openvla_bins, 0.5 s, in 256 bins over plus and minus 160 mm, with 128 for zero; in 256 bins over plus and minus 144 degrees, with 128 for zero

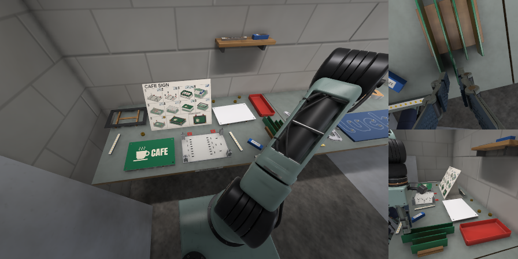R 548 31 747, -1 64 77, 99 -9 9, 18. Base. Head -8 50. Camera 690, 0 -64 -77

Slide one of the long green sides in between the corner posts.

130 132 134 128 128 128 34 128 128 128 128 128
